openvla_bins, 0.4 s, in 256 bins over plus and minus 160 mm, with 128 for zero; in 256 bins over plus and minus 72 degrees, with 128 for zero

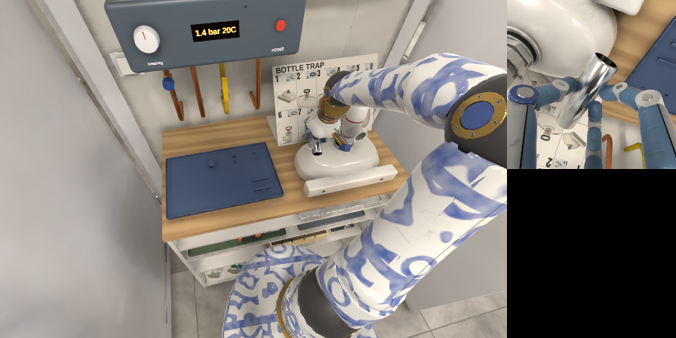R 193 -92 744, 1 31 95, -100 0 1, 26, tips 0 -28 146, 12 13 143, -12 13 143. Base. Camera 714, 0 -61 -80

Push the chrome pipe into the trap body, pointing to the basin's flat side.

183 165 93 107 117 109 20 128 128 128 128 128 128 128 128 128 128 128 128
